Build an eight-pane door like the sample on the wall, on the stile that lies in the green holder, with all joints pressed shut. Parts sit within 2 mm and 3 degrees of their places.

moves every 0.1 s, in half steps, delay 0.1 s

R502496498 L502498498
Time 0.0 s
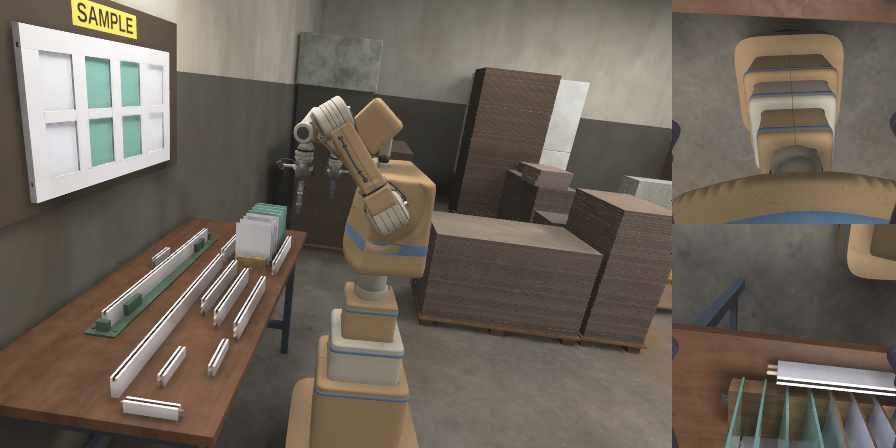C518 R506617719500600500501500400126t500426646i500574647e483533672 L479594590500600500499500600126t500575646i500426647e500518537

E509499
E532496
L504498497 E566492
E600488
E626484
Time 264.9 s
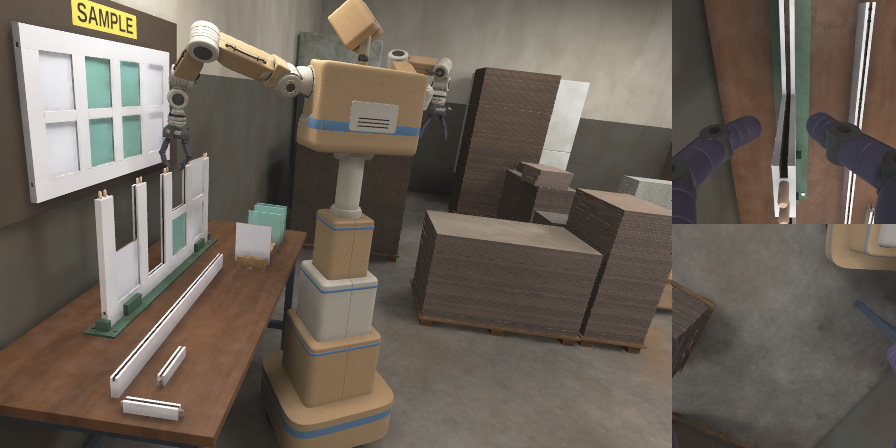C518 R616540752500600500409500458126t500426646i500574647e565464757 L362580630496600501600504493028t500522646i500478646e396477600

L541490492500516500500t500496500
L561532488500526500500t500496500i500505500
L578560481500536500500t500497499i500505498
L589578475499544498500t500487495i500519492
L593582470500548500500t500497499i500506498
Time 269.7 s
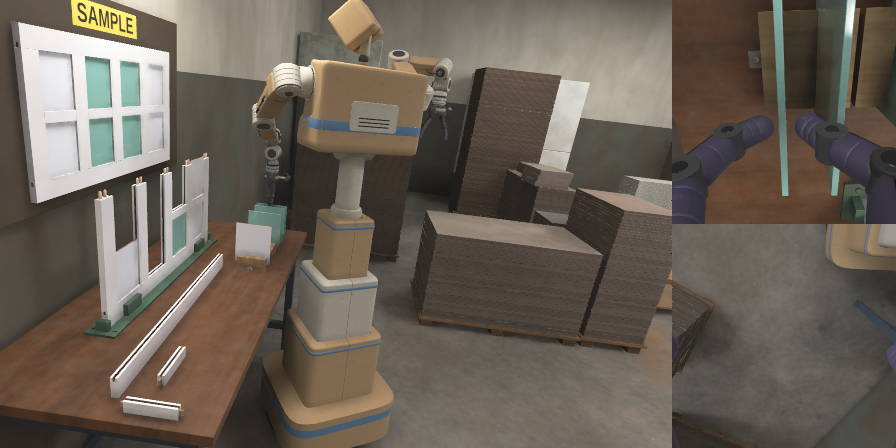C518 R617540752500600500409500458126t500426646i500574647e565464757 L436637738501600502493502400013t500515646i500486646e430535692

L499510496
hold
hold
Lt500495500i500504500
hold
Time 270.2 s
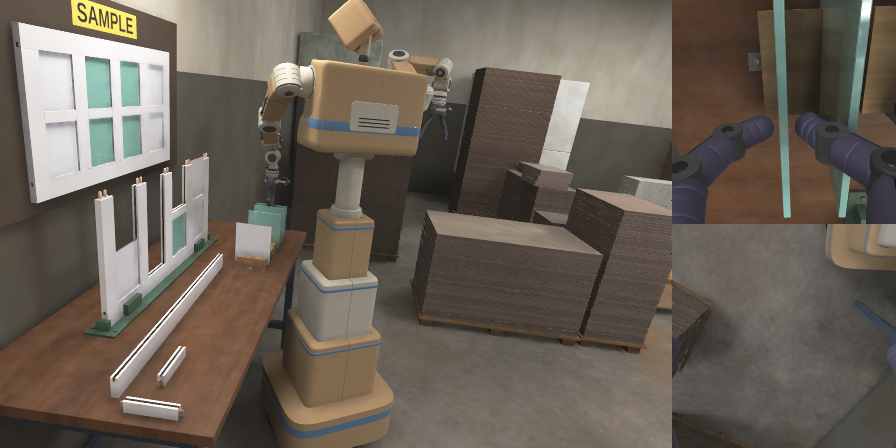C518 R617540752500600500409500458126t500426646i500574647e565464757 L435640738500600502493502400013t500515646i500486646e435537693

Lt500495500i500505500
Lt500495500i500505500
Lt500495500i500505500
Lt500495498i500508497
Lt500484491i500525486
Lt500474482i500539471
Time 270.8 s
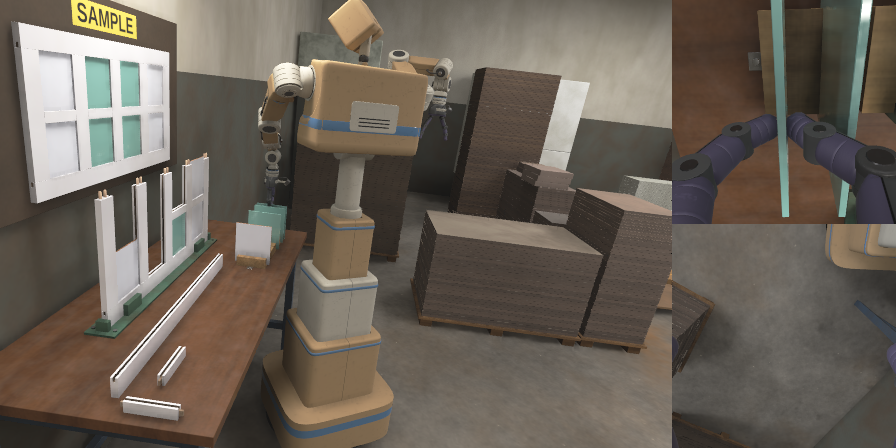C518 R617540752500600500409500458126t500426646i500574647e565464757 L435640738500600502493502400001t500508646i500491647e435537693

Lt500470479i500542466
Li500543467
Lt500471481
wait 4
L500492494
hold
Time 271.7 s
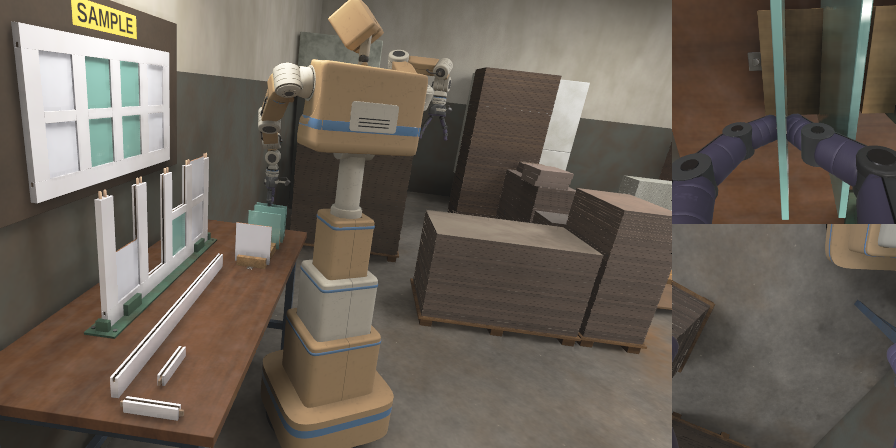C518 R617540752500600500409500458126t500426646i500574647e565464757 L435640738500600503493503400000t500506645i500492646e435537693

hold
hold
L500484494
L500468494
L498444494
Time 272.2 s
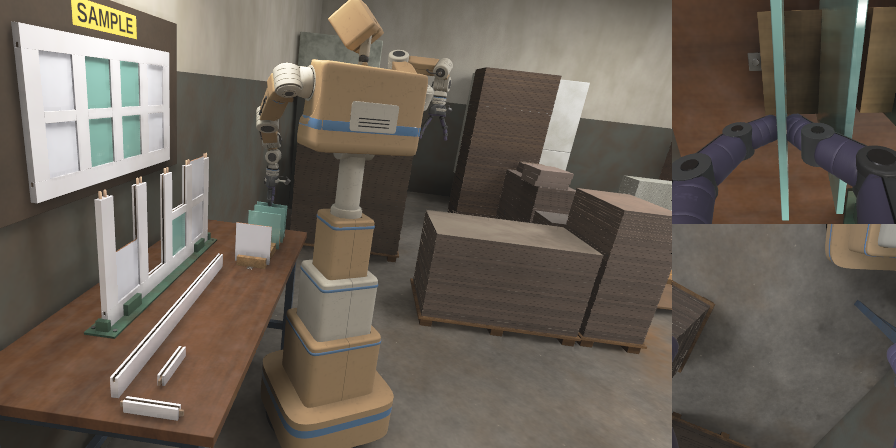C518 R617540752500600500409500458126t500426646i500574647e565464757 L436639738500600503493503400000t500506645i500492646e433537693

L498424492500502500500
L498410492
L500408494e461452503
L501404496e469446507
L500406494e474442510
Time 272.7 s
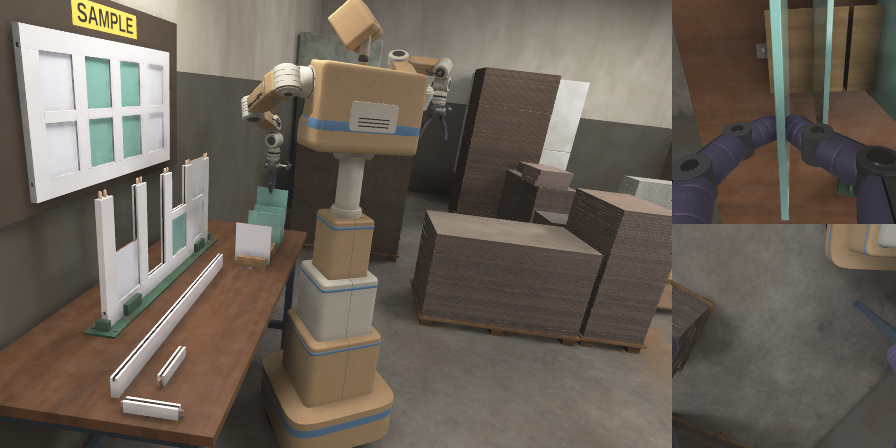C518 R616540752500600500409500458126t500426646i500574647e565464757 L435619737500600503492503400000t500506645i500492646e418528690

L500406494e476434511
L498408494e481428512
L494406493498496499500e482422510
L486406494498490499500e483420505
L467400495498478501500e482410497
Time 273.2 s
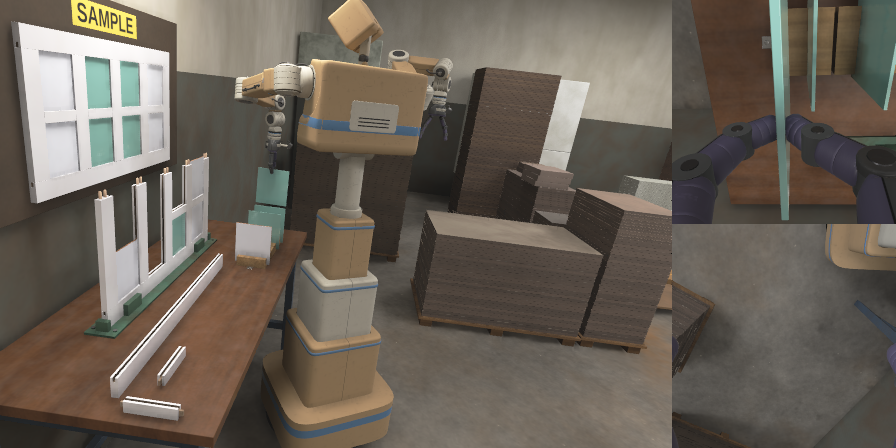C518 R616540752500600500409500458126t500426646i500574647e565464757 L435595737500600503494503400000t500506645i500492646e411511691

Re496500499 L451396496500466500500e480404489
L439390498499458498500e482394480
L436392496499456498500e492400480
L434386497500456500500e501394477
L436392496500456500500e510404478
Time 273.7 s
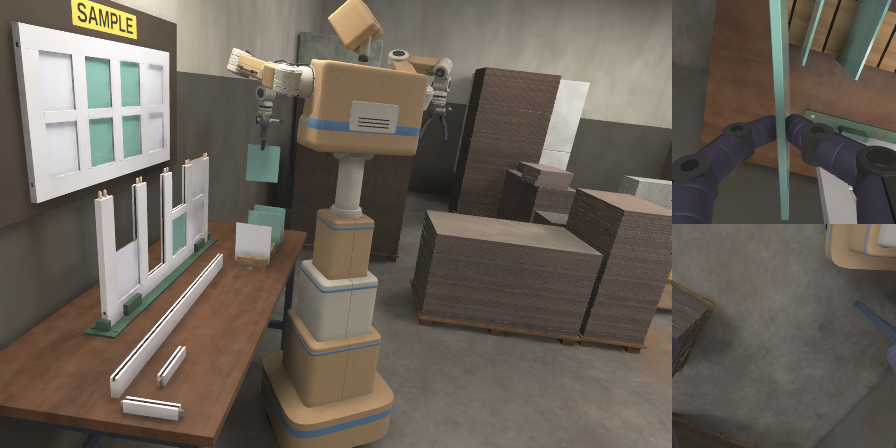C518 R616540752500600500409500458126t500426646i500574647e565464757 L421569737499600504526504404000t500506645i500492646e405486686

L443404498500462500500e516424483
L451416498500466500500e519440488
L465440496500476500500e517462495
L478462496500486500500
L491482497500494500500
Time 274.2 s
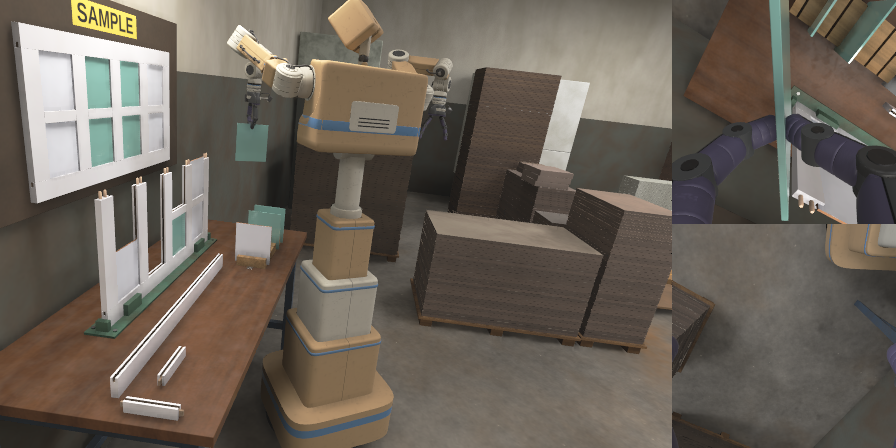C518 R616540752500600500409500458126t500426646i500574647e565464757 L408549737499600504552504415000t500506645i500492646e407468681

hold
hold
hold
hold
L501500498
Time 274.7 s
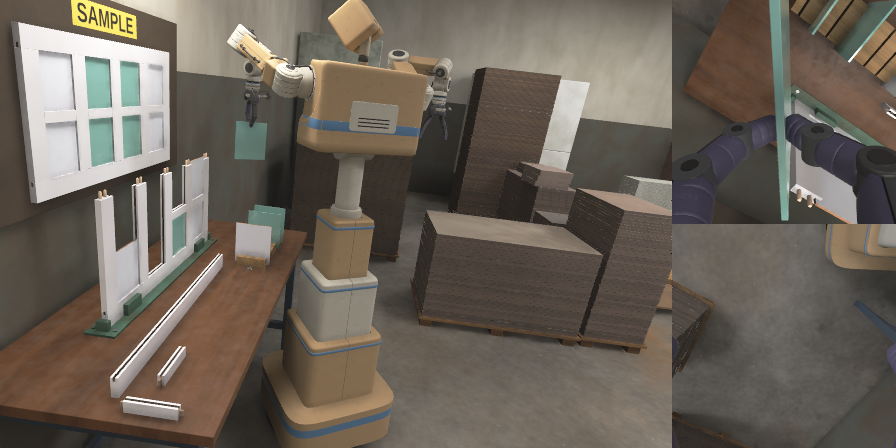C518 R616540752500600500409500458126t500426646i500574647e565464757 L407548737498600504554504416000t500506645i500492646e408467680

hold
L501500498
hold
hold
hold
B500501503
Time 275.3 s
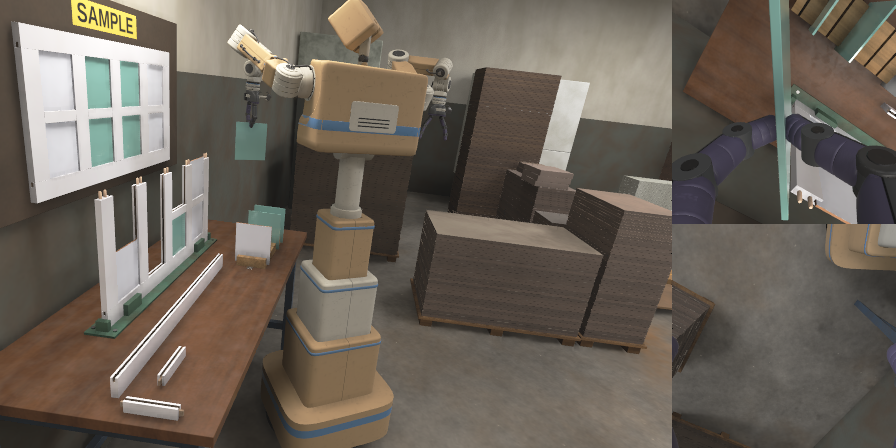C518 R616540752500600500409500458126t500426646i500574647e565464757 L408548737498600503554504416000t500506645i500492646e408467681

Lt500472482i500543466 B498502512
B495505526
B492508542
B490510555
B488511565
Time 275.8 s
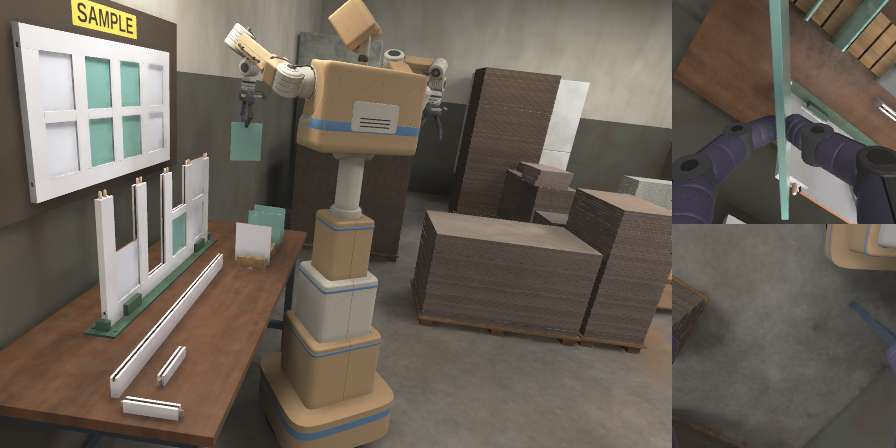C518 R609540757500600500413500451126t500426646i500574647e557464757 L402548727498600503559504420000t500506645i500492646e405467670

B487513572
B486514576
B486514577
B487513571
B488512565
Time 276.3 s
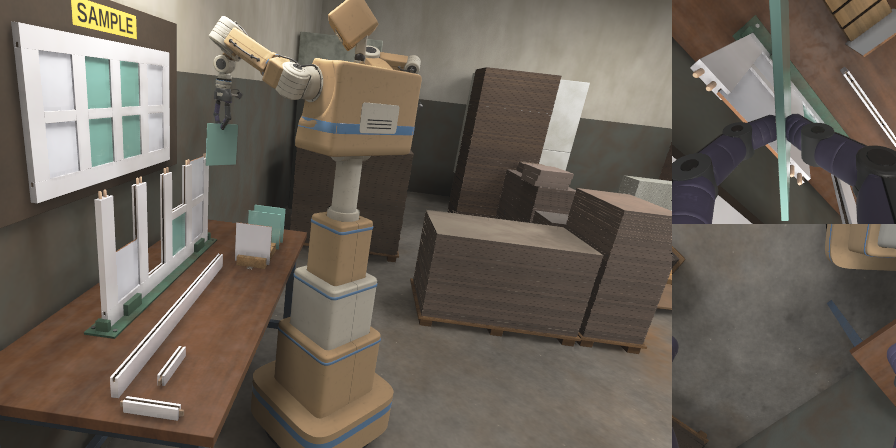C518 R579540766500600500428500431126t500426646i500574647e529464754 L386548685497600503578504437000t500506645i500492646e404467631

B490510556
B492508544
B495505529
B497502514
hold
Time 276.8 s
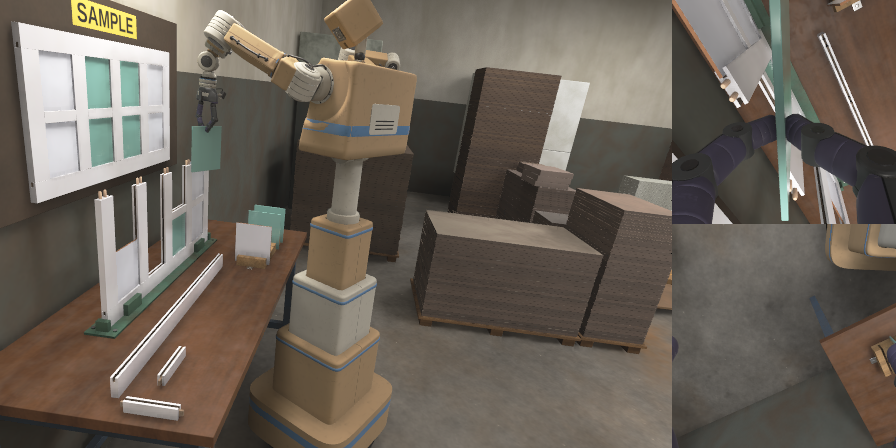C518 R557540768500600500441500419126t500426646i500574647e510464747 L382548653497600503588504452000t500506645i500492646e410467604

hold
hold
L503496497
hold
hold
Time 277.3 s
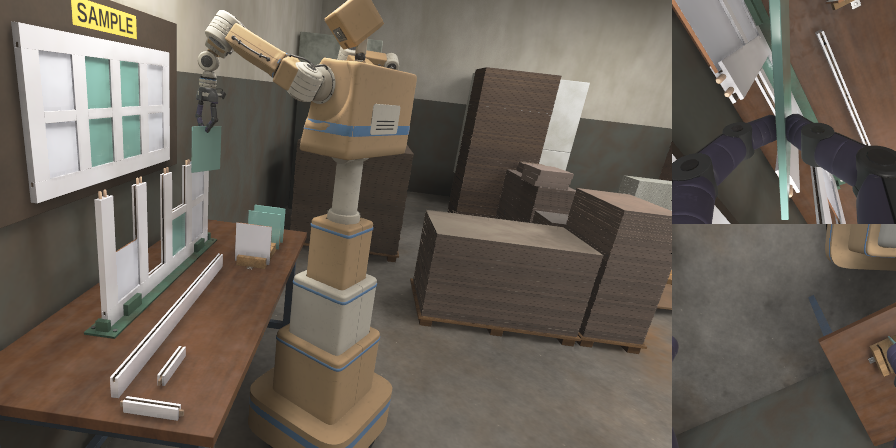C518 R557540768500600500442500419126t500426646i500574647e509464747 L382548653497600502588504453000t500506645i500492646e410467604

hold
hold
L498490491500496500500
L490482481500492500500
L477468466500484500500
L467456456502478500500e508476490
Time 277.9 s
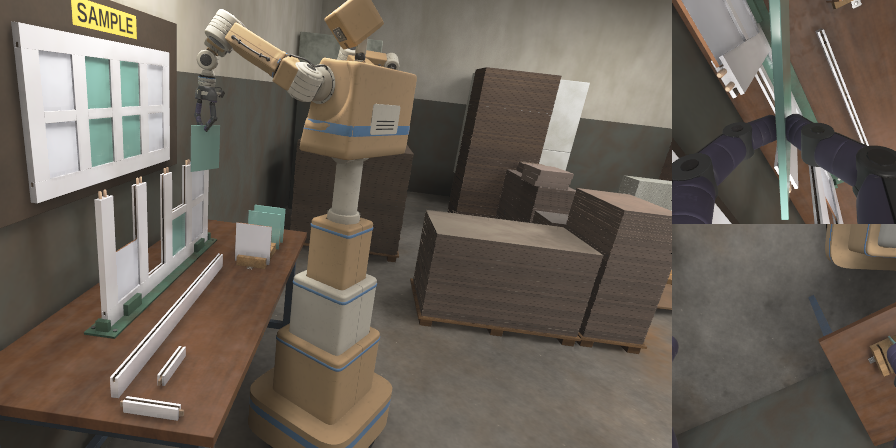C518 R557540768500600500442500419126t500426646i500574647e510464747 L381547651497600502589504455000t500506645i500492646e410467603

L459448452502472500500e514472493
L457448452500470500500
L461454456500470500500
L463460465500472502500
L466472470500476502500
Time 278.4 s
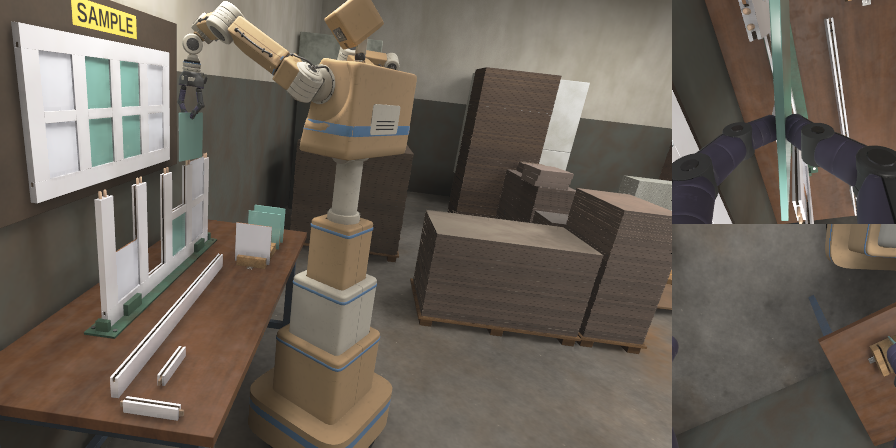C518 R557540768500600500442500419126t500426646i500574647e510464747 L370535640497600502597504478000t500506645i500492646e412461600

L467486472500480500500e506502530
L473506482500488500500
L483522492
L495530497
L498526498500500502500
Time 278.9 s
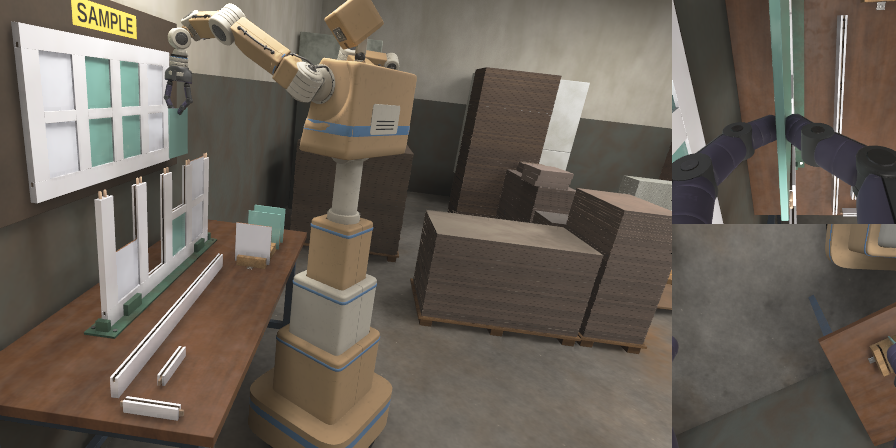C518 R557540768500600500442500419126t500426646i500574647e510464747 L362534635496600502600504492000t500506645i500492646e413463605

L503514497
hold
hold
hold
hold
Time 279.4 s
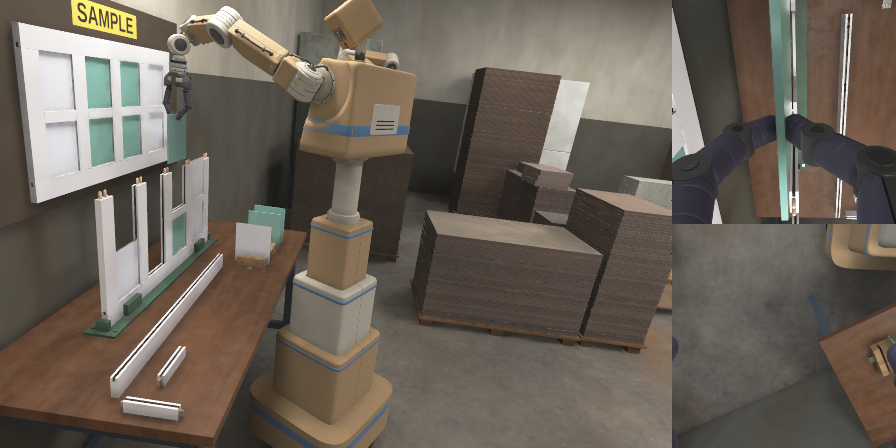C518 R557540768500600500442500419126t500426646i500574647e510464747 L361538635496600502600504492000t500506645i500492646e411465604

hold
L505498497
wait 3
L507510495502500500500
L508522493
L506528493
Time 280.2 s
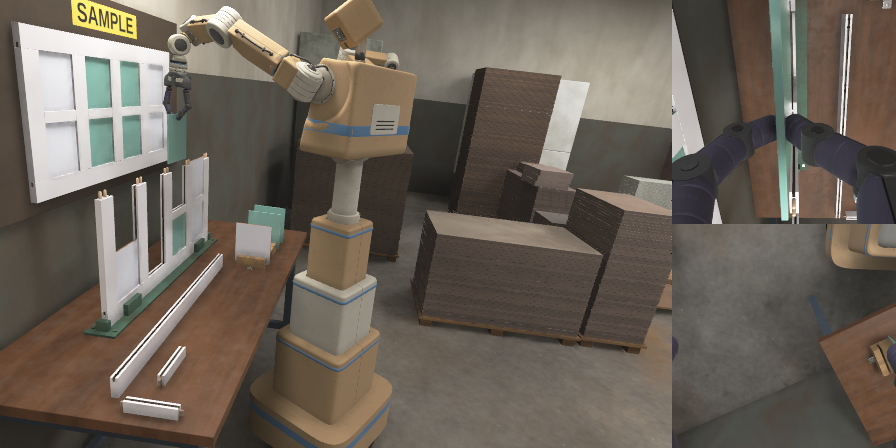C518 R557540768500600500442500419126t500426646i500574647e510464747 L362539635496600502600505492000t500506645i500492646e411465602

L503524495
L505514497
hold
hold
hold
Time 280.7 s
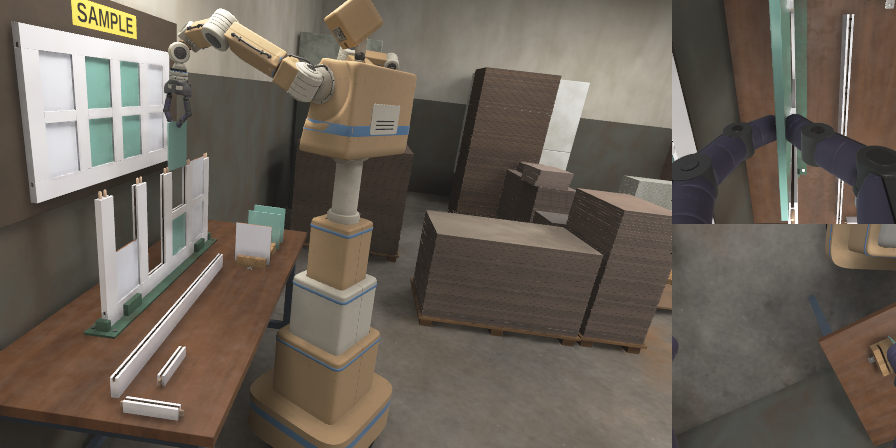C518 R557540768500600500442500419126t500426646i500574647e510464747 L362545634496600502600504492000t500506645i500492646e409467599

hold
L502498498500498500500
L500502500
L500504498
L502504498
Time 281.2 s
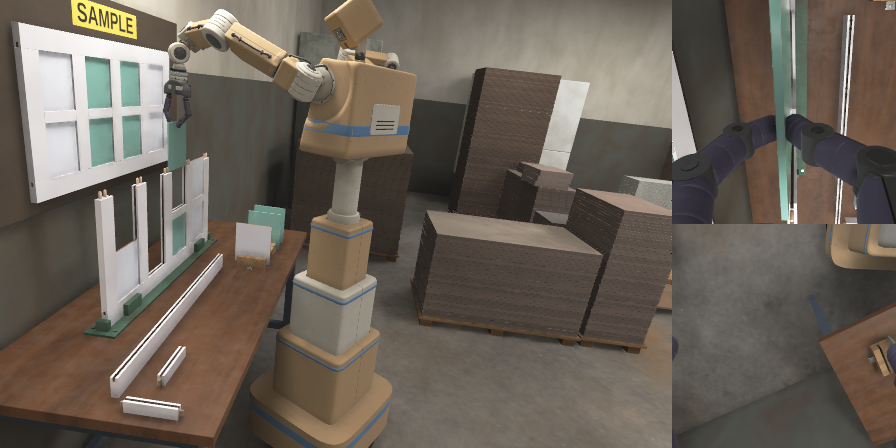C518 R557540768500600500442500419126t500426646i500574647e510464747 L362545635496600502600504493000t500506645i500492646e409468600

L505504497
L505504497
L505502497
Lt500473482i500543465
hold
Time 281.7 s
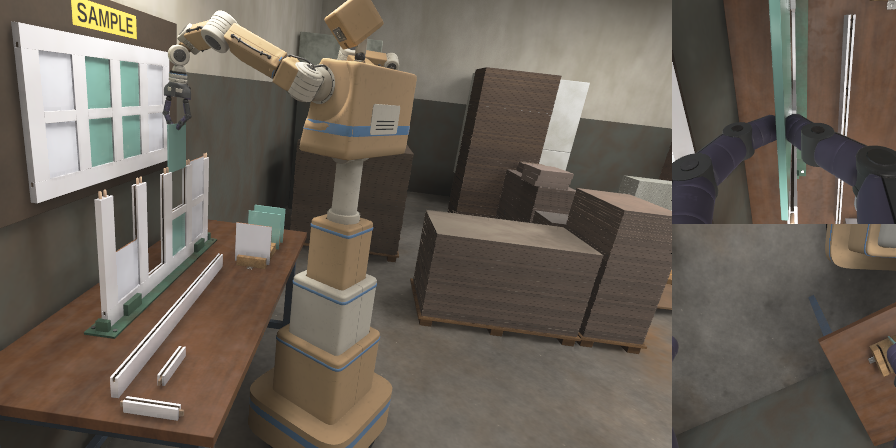C518 R557540768500600500442500419126t500426646i500574647e510464747 L362547635496600502600504493000t500506645i500492646e409469600

hold
hold
hold
L504496499
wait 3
L503510497
L503528497
L505556497
L505576497502500502500
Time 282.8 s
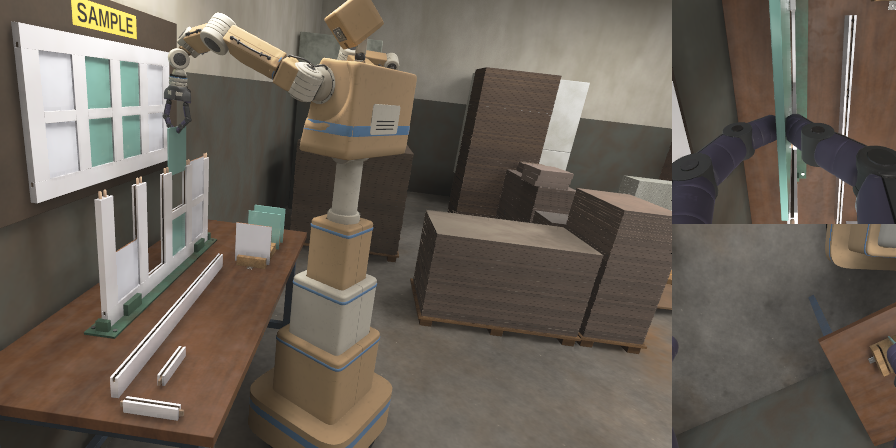C518 R557540768500600500442500419126t500426646i500574647e510464747 L362551635496600502600504493000t500506645i500492646e408470599

L505592497e477566491
L503598497e480574500
L503594497e485574505
L502580498e492562510
L504558499e496548509
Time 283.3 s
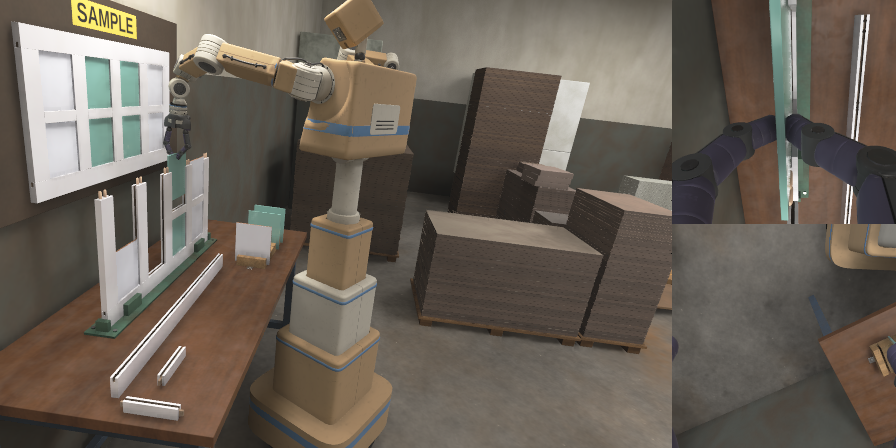C518 R557540768500600500442500419126t500426646i500574647e510464747 L362575635495600502600505493000t500506645i500492646e403485597

L504536499e498536508
L505520497
L503516497
L502512498
L502508498
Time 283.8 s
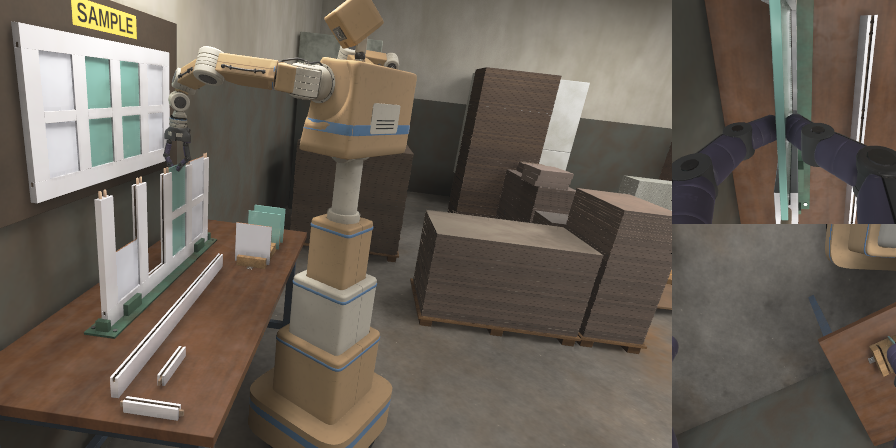C518 R557540768500600500442500419126t500426646i500574647e510464748 L362584634495600503600505493000t500506645i500492646e402494597

L504502499
L504500499
hold
hold
L502496498
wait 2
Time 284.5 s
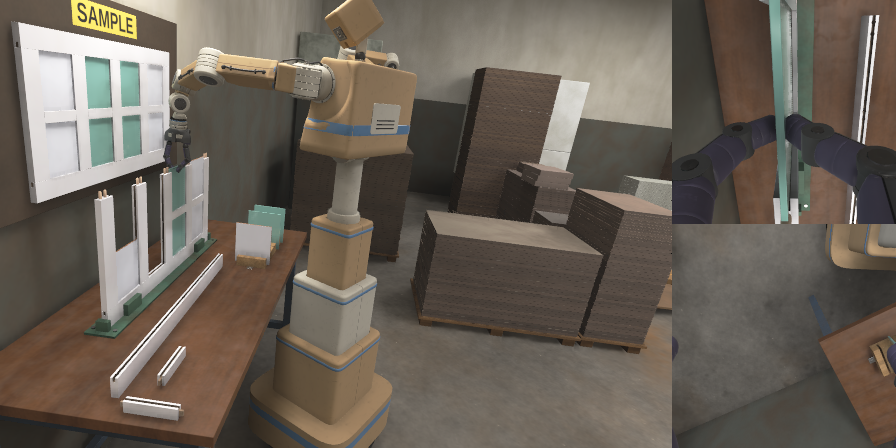C518 R557540768500600500442500419126t500426646i500574647e509464747 L362585635495600503600505493000t500506645i500492646e402495598

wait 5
Lt500474484i500542466
Lt500487493i500523487
Lt500501500i500500501
Lt500502500i500498500
Lt500503500i500496500
Lt500506500i500494499
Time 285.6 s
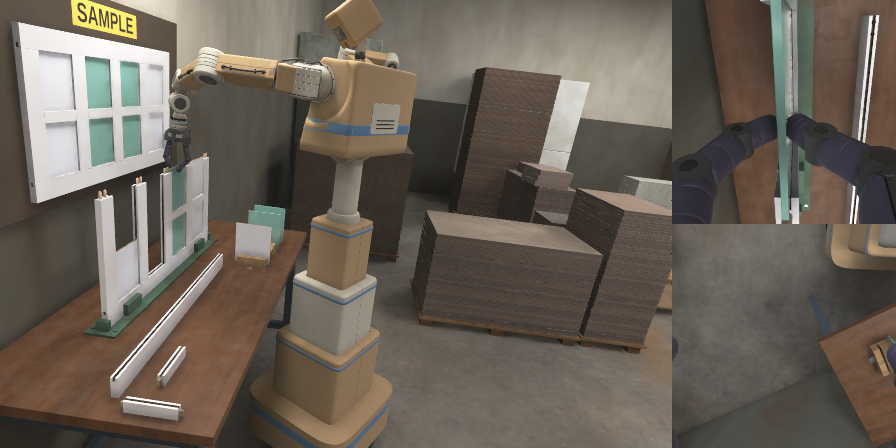C518 R557540768500600500442500419126t500426646i500574647e509464747 L361585635495600503600505493002t500509645i500490647e402494598

Lt500507501i500494500
hold
Li500498501
L505490497
L505480497
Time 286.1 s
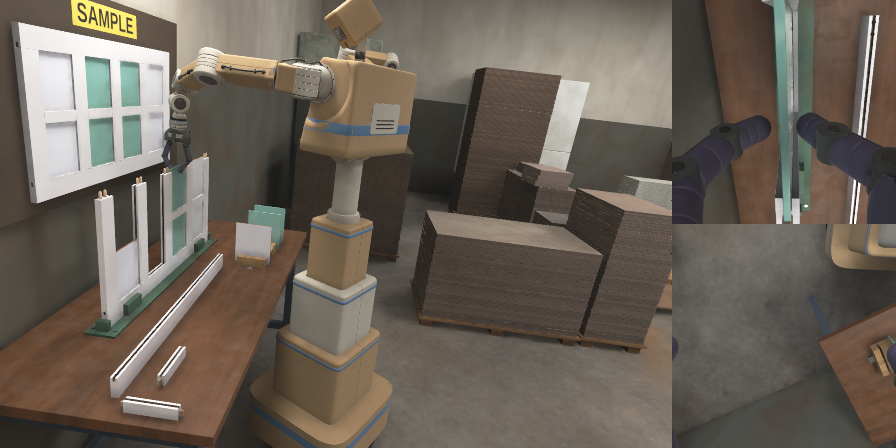C518 R557540768500600500442500419126t500426646i500574647e509464747 L361585635495600503600505493016t500516646i500484646e402495598

L507462497
L509444498498502500500
L523448499498508500500
L545468500500514500500
L570498499500522500500
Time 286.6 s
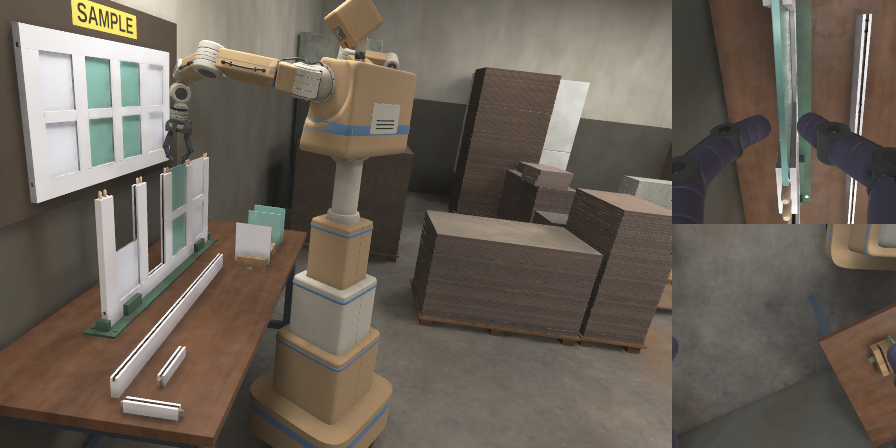C518 R557540768500600500442500419126t500426646i500574647e509464747 L363576635495600502599506490016t500516646i500484647e402489595

L592522502498530498500
L610540502498536498500e499510477
L618544504498538498500e498516481
L612540502498536498500e498518491
L600536504498534498500
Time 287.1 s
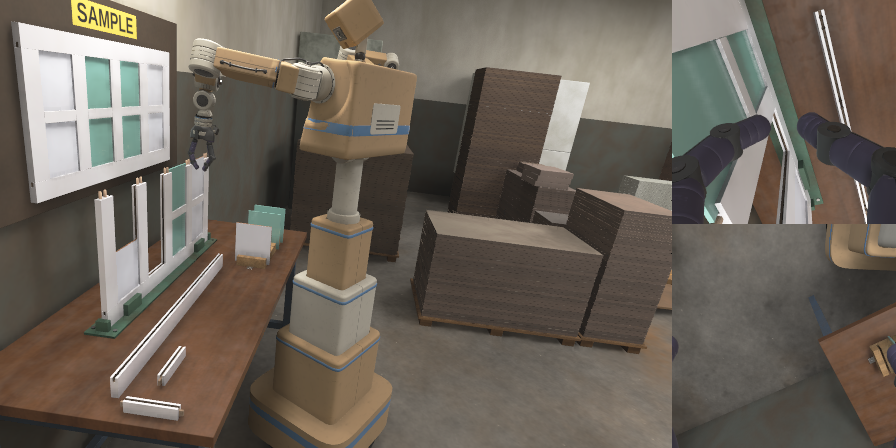C518 R557540768500600500442500419126t500426646i500574647e509464747 L386582635495600503593506464016t500516646i500484647e402490586

L573528502500526498500
L549516501500516498500
L529508498500508498500
L513502499
hold
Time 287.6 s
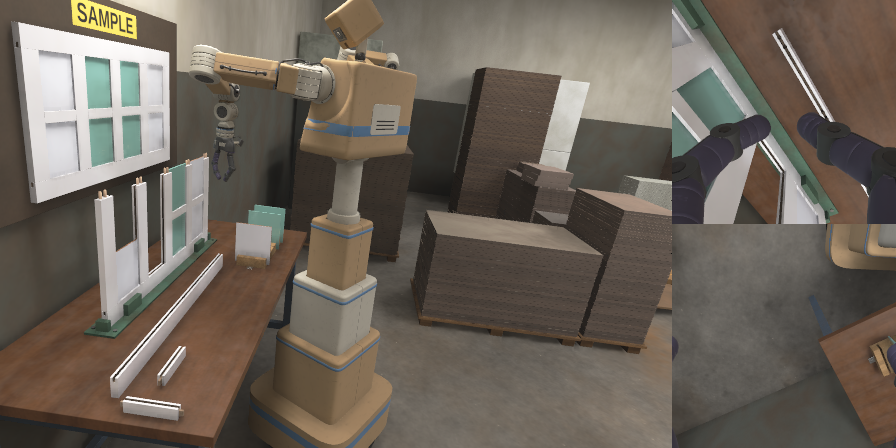C518 R557540768500600500442500419126t500426646i500574647e509464747 L403588636496600503584505447016t500516646i500484647e402494587

hold
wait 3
L500498500
hold
hold
L500496498
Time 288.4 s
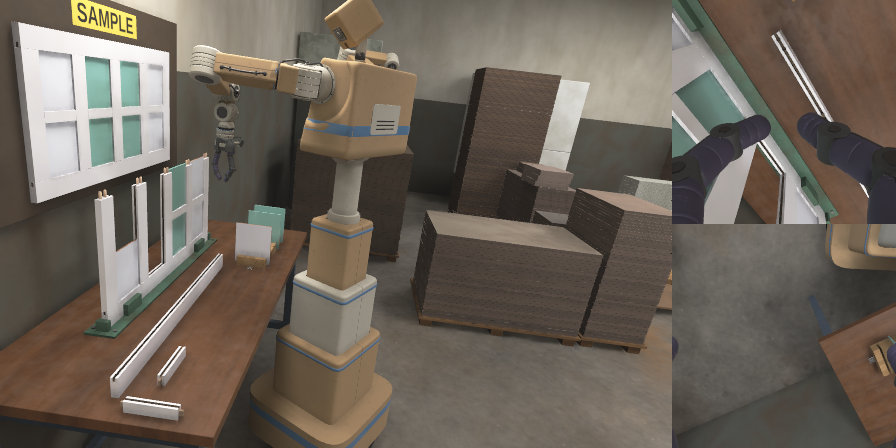C518 R557540768500600500442500419126t500426646i500574647e509464747 L403589636497600503584504446016t500516646i500484647e402494587

B502498495
B507492481
B512484463
B517477448
B520473438
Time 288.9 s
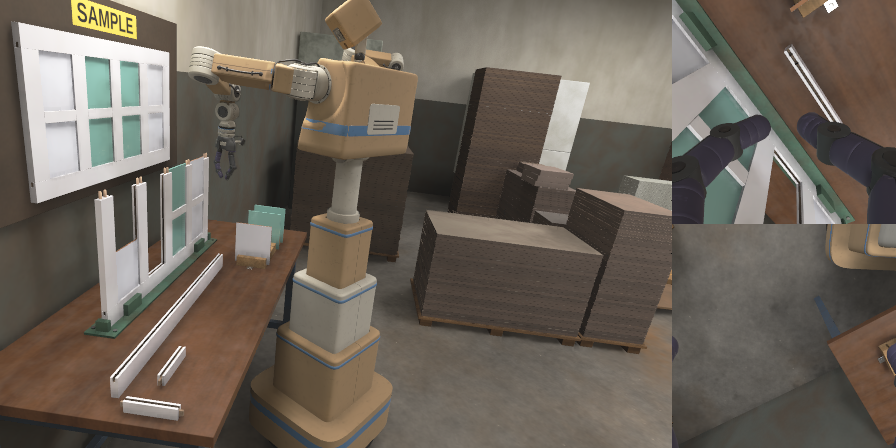C518 R565539770500600500436500423126t500426646i500574647e515464752 L402589649497600504580504441016t500516646i500484647e399494597

B521472435
B520473438
B517479450
B512485465
B506493484
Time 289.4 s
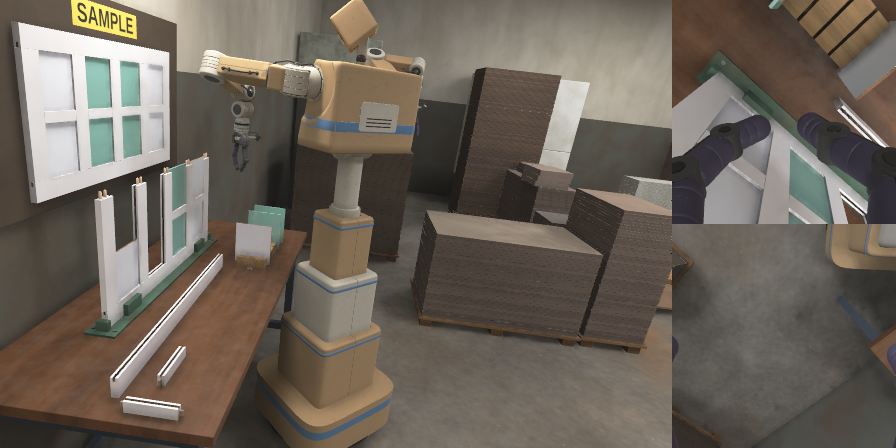C518 R592540775500600500422500438126t500426646i500574647e539464767 L408588691498600503566504425016t500516646i500484647e392494640

hold
hold
hold
hold
hold
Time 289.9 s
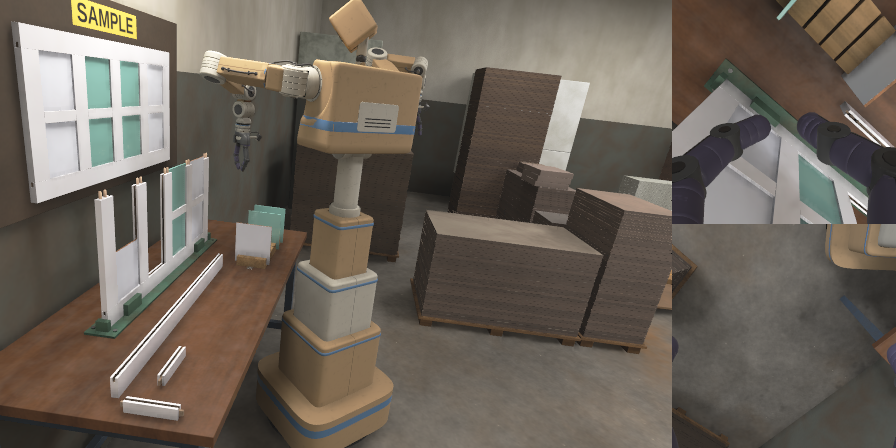C518 R593540774500600500421500439126t500426646i500574647e542464768 L408588693498600504565504424016t500516646i500484647e392494646

hold
hold
L502498496
hold
hold
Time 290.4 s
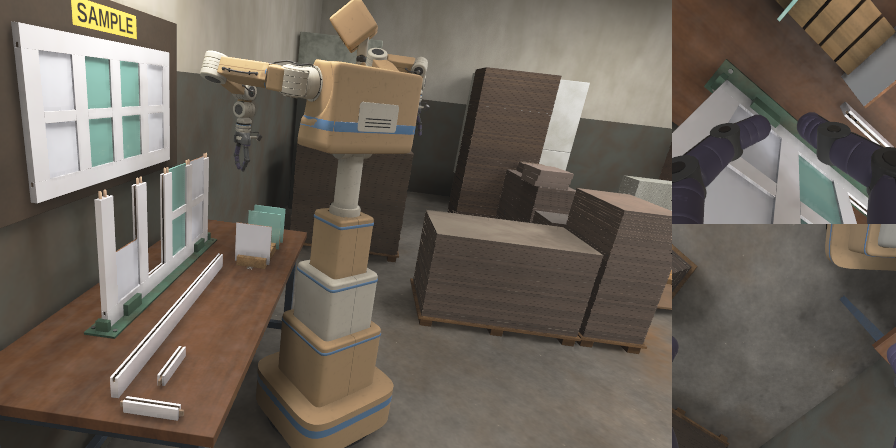C518 R593540775500600500421500439126t500426646i500574647e542464768 L408588693498600504565504424016t500516646i500484647e392494646

L510508497500506500500
L522522496500514500500
L542548493500530500500
L558570492500542500500
L566586499498554500500
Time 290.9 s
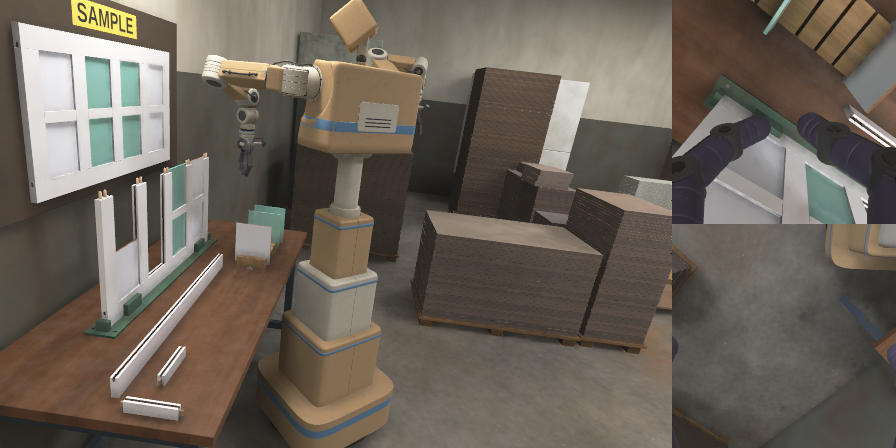C518 R593540775500600500421500439126t500426646i500574647e542464768 L414596692499600504553504415016t500516646i500484647e393497648

L563594509498564500500
L550590522500566500500e537554561
L536580531500560500500
L524560528500548500500
L515538519502532500500
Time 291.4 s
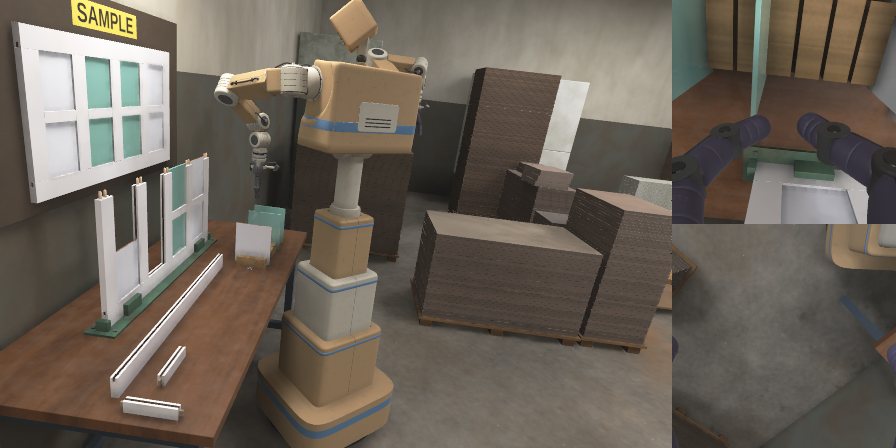C518 R593540775500600500421500439126t500426646i500574647e542464768 L427619698500600502503502400016t500516646i500484647e401512662

L507516508
L502504500502504502500
hold
L500496496500500500500
L500496498
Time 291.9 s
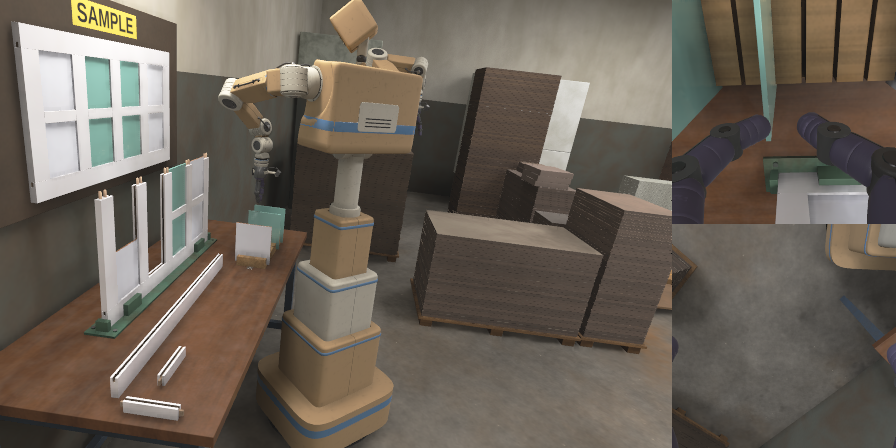C518 R593540775500600500421500439126t500426646i500574647e542464768 L428623699500600502492502400016t500516646i500484647e404515666

hold
L500500498
L502506502
L503518510
L503538518
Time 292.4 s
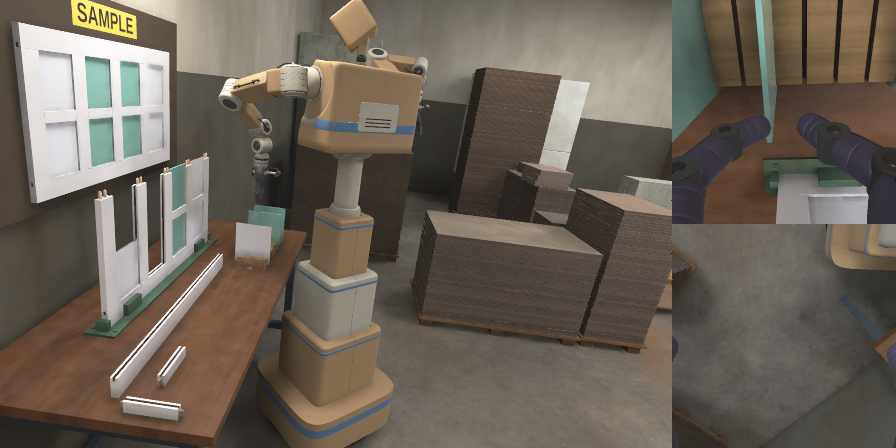C518 R593540775500600500421500439126t500426646i500574647e542464768 L428624700500600502492502400016t500516646i500484647e404516666

L502556522
L501558516e531554508
L500552506
L502540498
L502524498
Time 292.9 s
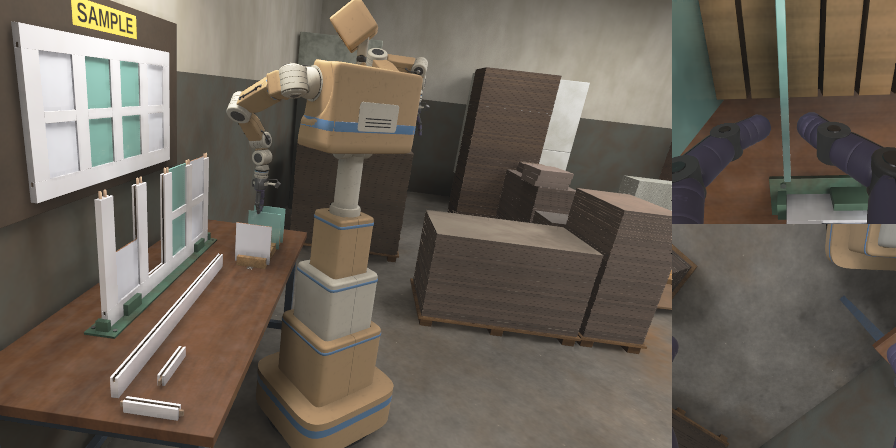C518 R593540775500600500421500439126t500426646i500574647e542464768 L428637704500600502492502400016t500516646i500484647e411526669

L500512496
hold
hold
Lt500495500i500505500
hold
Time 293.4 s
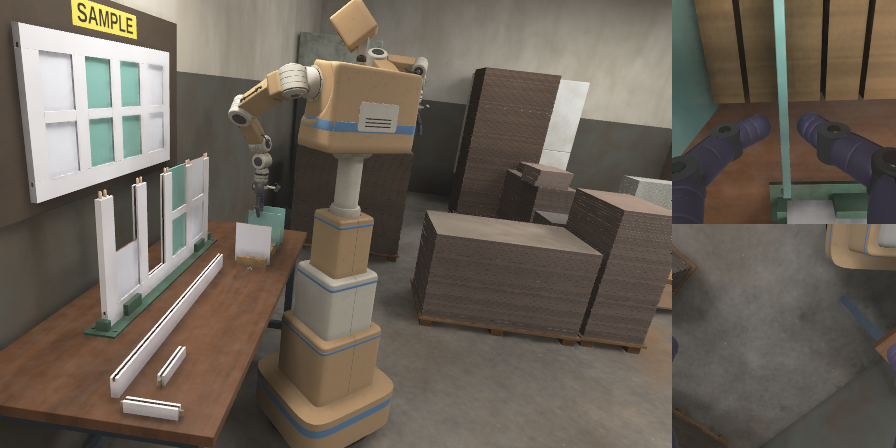C518 R593540775500600500421500439126t500426646i500574647e542464768 L428640704500600502492502400016t500516646i500484647e412529669

Lt500495500i500506500
Lt500495500i500506500
Lt500495500i500506500
Lt500495500i500506500
Lt500494497i500511495
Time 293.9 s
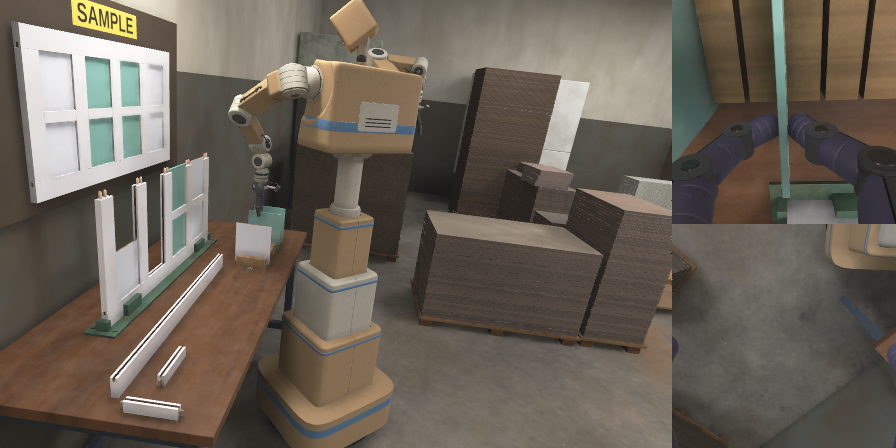C518 R593540775500600500421500439126t500426646i500574647e542464768 L428640704500600502492502400002t500509647i500491648e412529669

Lt500482490i500528483
Lt500472481i500541468
Lt500469478i500543465
L502496498t500469479i500543465
hold
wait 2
